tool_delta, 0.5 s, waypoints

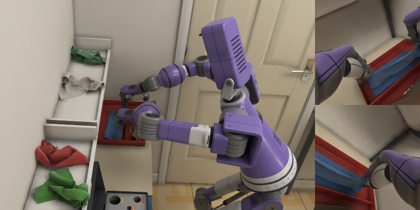R -69 1204 1642, -20 96 21, -95 -24 18, 0, tips 13 45 123, 21 50 126, 2 49 127, -13 46 122. L -64 1193 1446, -17 95 26, 95 23 -23, 0, tips 14 -51 123, 24 -52 126, 4 -51 126, -13 -47 122. Base. Camera 1305, 6 59 80, 100 -9 0

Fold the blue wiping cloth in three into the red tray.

R499490507503500499500t507531482i497478489m504488493 L501509507497500499500t504474487i495518492m501510494r500500500 B500500500
